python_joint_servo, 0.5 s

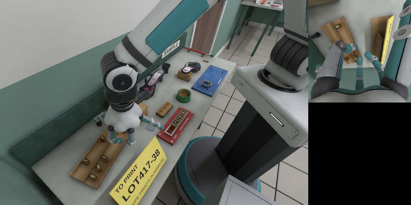R joints -5 35 97 -2 47 -65, 626 39 936, 3 -3 -100, 33 94 -2, 28, tips 0 -22 147, 113 -37 129, 13 18 147, -13 18 146, -112 -37 129. Torso joints 694. Base. Camera 619 338 1379, -19 -68 -71, -97 23 4
arm.servo_j([-0.082, 0.603, 1.698, -0.043, 0.815, -1.127])
arm.gripper.move(0.028)
arm.move_thumb(0.000, -0.022, 0.147)
arm.move_index(0.113, -0.037, 0.129)
arm.move_middle(0.013, 0.018, 0.147)
arm.move_ring(-0.013, 0.018, 0.146)
arm.move_little(-0.112, -0.037, 0.129)
torso.move(0.694)
base.move(0.000, 0.000, 0.000)

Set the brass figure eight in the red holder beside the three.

arm.servo_j([-0.106, 0.882, 1.344, -0.005, 0.871, -1.839])
arm.move_thumb(0.000, -0.023, 0.146)
arm.move_index(0.113, -0.036, 0.129)
arm.move_middle(0.013, 0.017, 0.147)
arm.move_ring(-0.014, 0.019, 0.146)
arm.move_little(-0.112, -0.036, 0.130)
